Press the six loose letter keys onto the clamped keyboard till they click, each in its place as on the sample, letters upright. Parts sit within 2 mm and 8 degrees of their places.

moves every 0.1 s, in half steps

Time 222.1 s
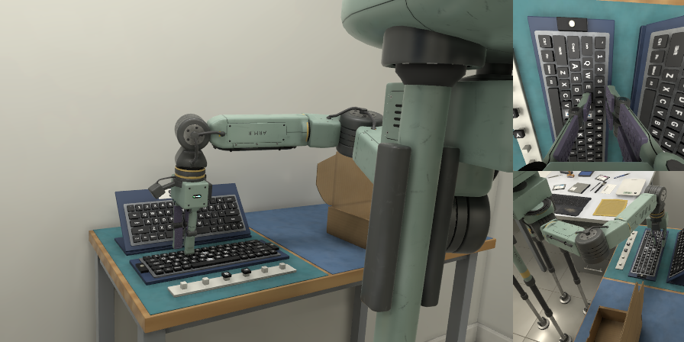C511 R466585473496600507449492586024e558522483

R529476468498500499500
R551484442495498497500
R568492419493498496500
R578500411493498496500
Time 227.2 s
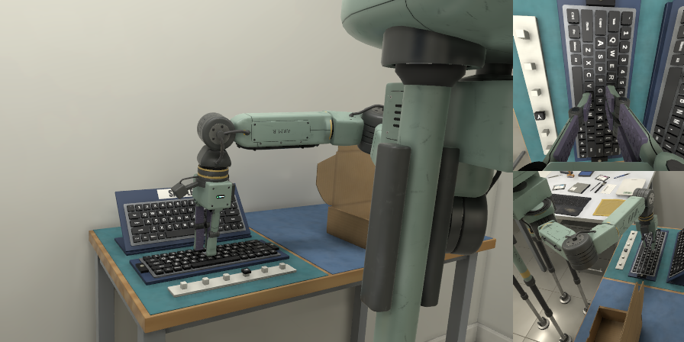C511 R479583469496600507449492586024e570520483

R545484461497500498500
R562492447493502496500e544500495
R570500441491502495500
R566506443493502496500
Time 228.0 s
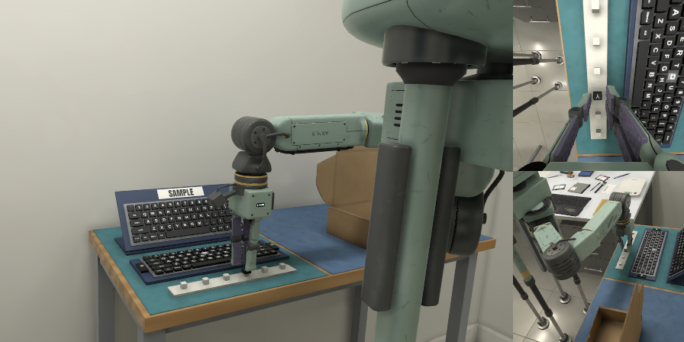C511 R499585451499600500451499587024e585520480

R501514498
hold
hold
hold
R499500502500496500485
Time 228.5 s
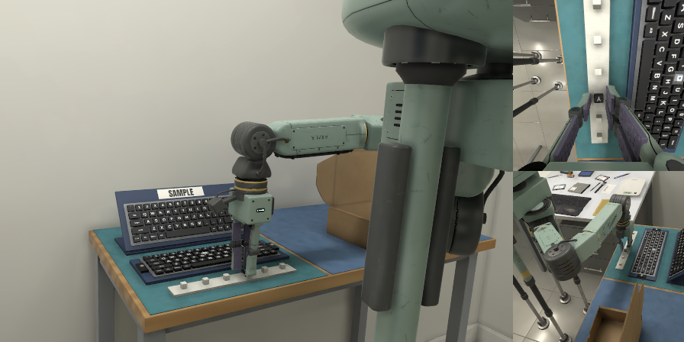C511 R499587451500600500451500587024e585521481

R499500502500494500500
R500500500500496500500
hold
hold
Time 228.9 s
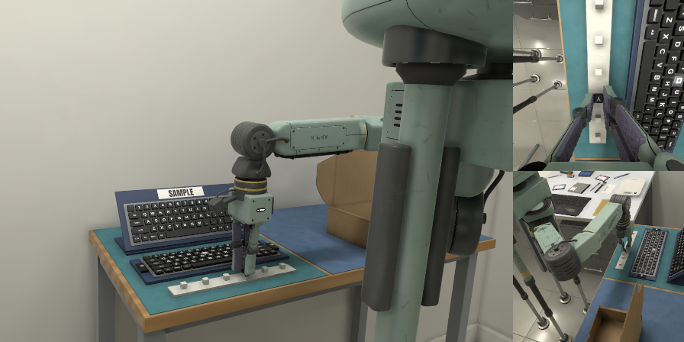C511 R499587451500600500448500586015e585521481

R500498500
R500490500500500500494
R499480502500496500500
R491480508500482500500
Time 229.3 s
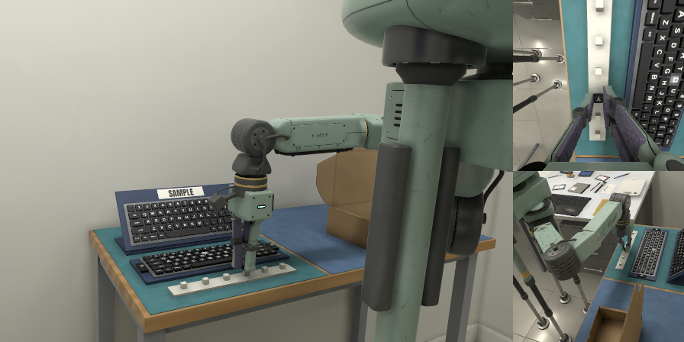C511 R499584451500600500447500585015e585520480

R479482520500462500500
R462488538501432498500
R451494550501406498500
R446498555500394500500
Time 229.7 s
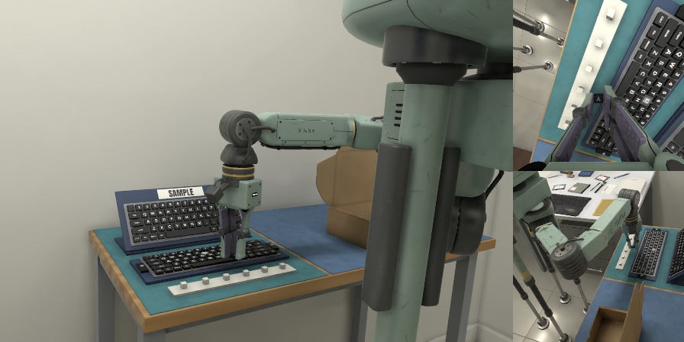C511 R492581459500600500413501550015e579523483

R445500556500392500500
R445502556502392501500
R446506555502396501500
R458512543502418501500
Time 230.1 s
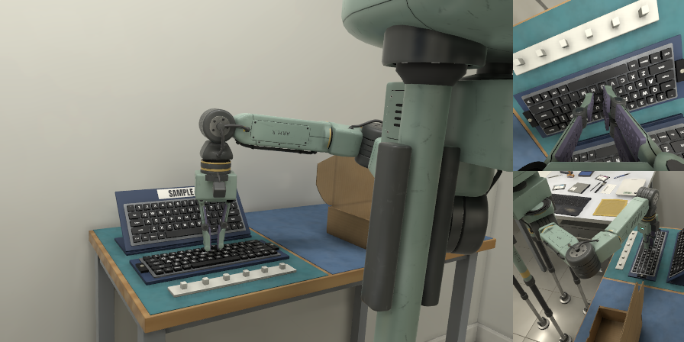C511 R480582471501600499404500472015e568529485

R474516526502446501500
R488518514501472503500
R495518504
R500512500
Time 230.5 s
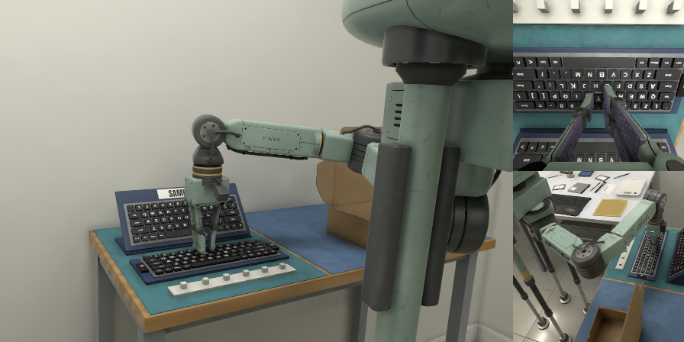C511 R476586475500600500414500449015e566532485

hold
hold
hold
R500500500500500500510
R500500500500500500509
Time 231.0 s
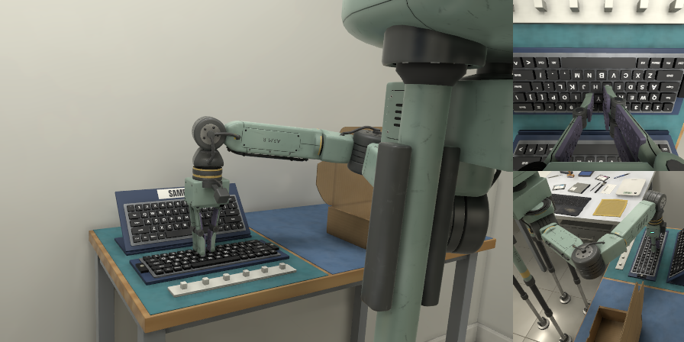C511 R476586475500600500414500449015e566533485

hold
hold
hold
hold
R500498500
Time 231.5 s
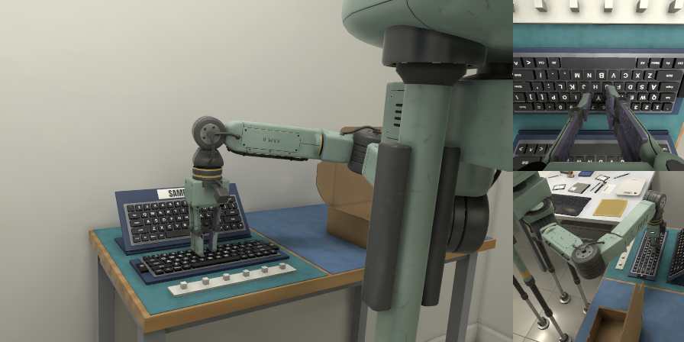C511 R476586475500600500414500449024e566533485

R498494499
R491492495497500505500
R482494487493500512500
R482502487493500512500
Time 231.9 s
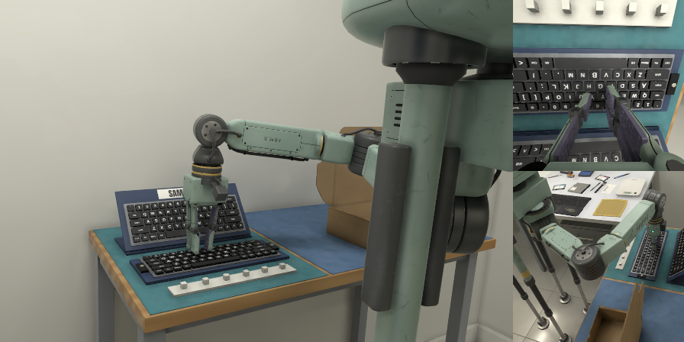C511 R473585473494600497414493449024e566534485

R491510495496500507500
R497512498
R500512500
R500514500
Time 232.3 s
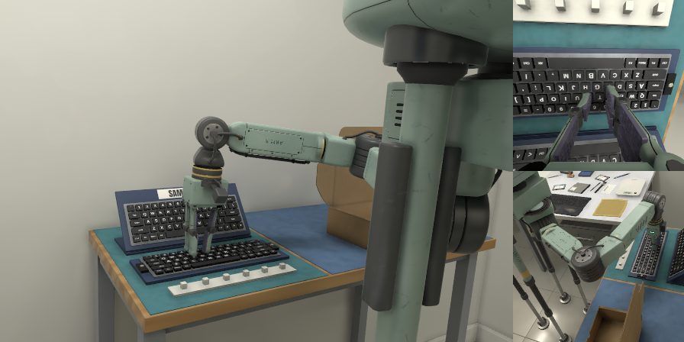C511 R473586473492600496414491449024e567535485

hold
hold
R498498499
R498484499500502500540
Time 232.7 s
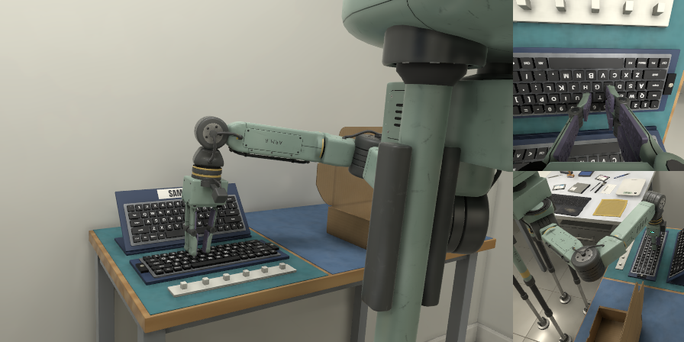C511 R473585473493600496414492449024e567535485

R499466497504510505540
R504446493511522513540
R513418482519542524540e548460492
R522394469520558534540e561446486
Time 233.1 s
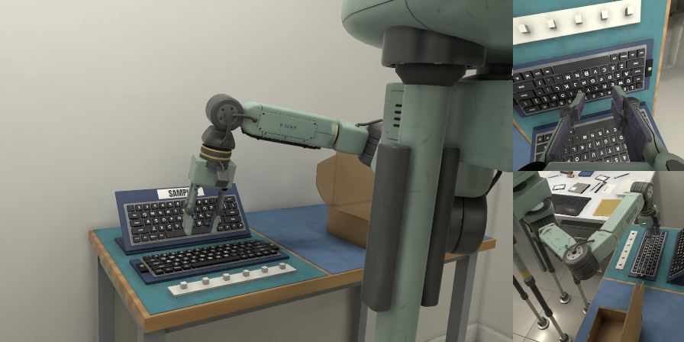C511 R474571470480597510406483470048e572529484

R532390451516564541537e565446482
R540396437511564545500
R547408425504560550500
R549424422498554552500
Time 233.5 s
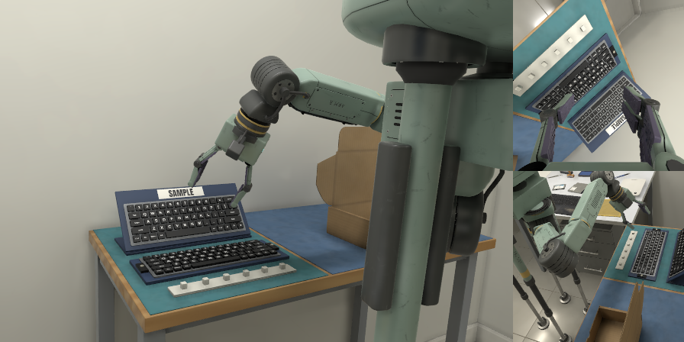C511 R484549455456584531414451511080e587517479

R541446436495540541500
R526468457494524527500
R512486479495512513500
hold
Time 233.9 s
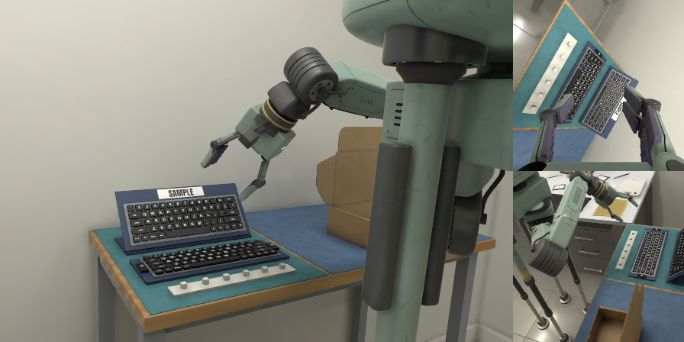C511 R489542447447576538427437526080e593514476

hold
R500502500498498499500
hold
R500500500
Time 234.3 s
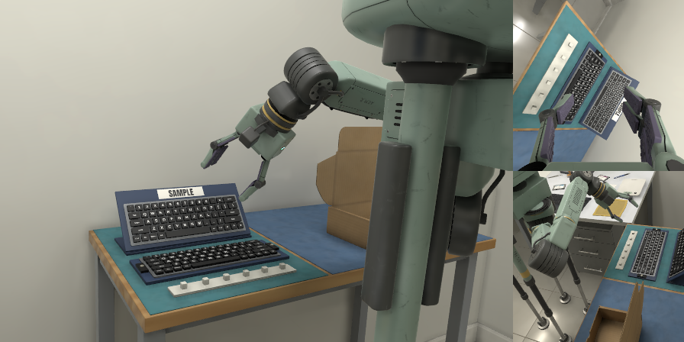C511 R489543447447577537427437526080e593514476

hold
hold
hold
hold
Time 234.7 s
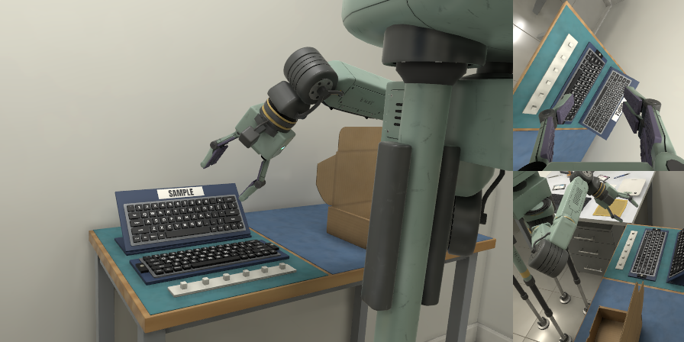C511 R489542447447577536427437526080e593514476

hold
hold
hold
hold
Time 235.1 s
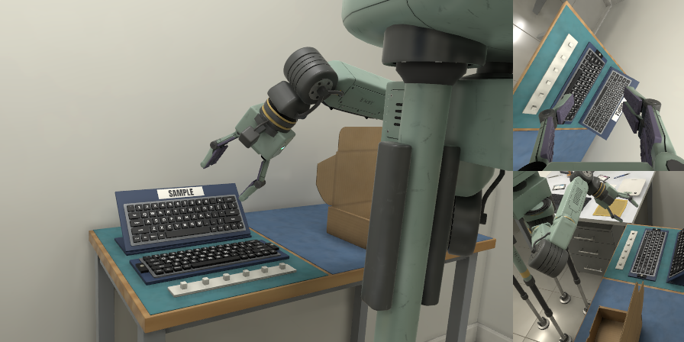C511 R489542447447577537427437526080e593514476

done
